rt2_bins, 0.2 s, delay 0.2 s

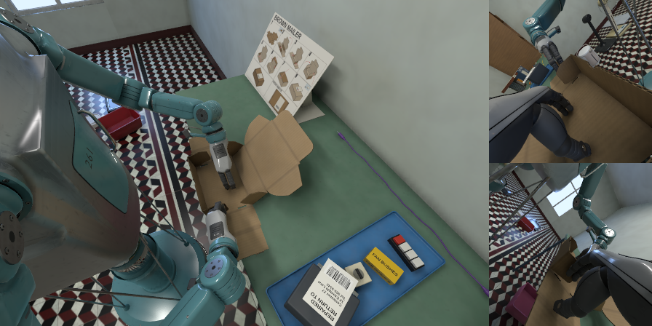R 329 -157 838, 30 31 -90, 11 93 35, 50, tips 15 14 124, 22 80 126, 4 80 125. L 404 5 817, 9 -2 -100, 11 99 -1, 67, tips 16 -5 124, 21 -86 125, 4 -87 125. Base. Camera 279 -422 1467, 26 55 -79, 89 -45 -2

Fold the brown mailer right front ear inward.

0 130 133 128 126 139 131 120 128 128 128 128 128 128 128 128 128 128 128 128 128 128 128 82 128 128 128 128 128 128 128 128 128 128 128 128
